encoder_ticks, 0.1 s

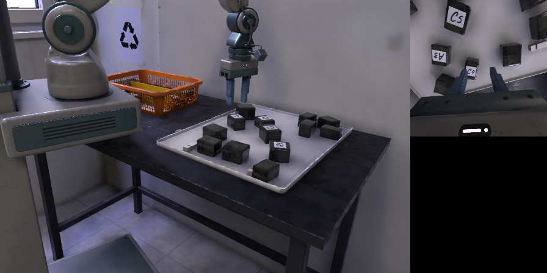R joints 22 32 5 119 -6 30 -105, 477 -134 108, 0 0 -100, -100 -4 0, 45. Torso joints 522. Base. Camera -158 -853 379, 54 75 -38, 82 -58 3
2302,2409,2111,3399,1982,2388,853,45,522,0,0,2048

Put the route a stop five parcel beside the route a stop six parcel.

2431,2441,2149,3360,1937,2398,633,45,521,0,0,2048
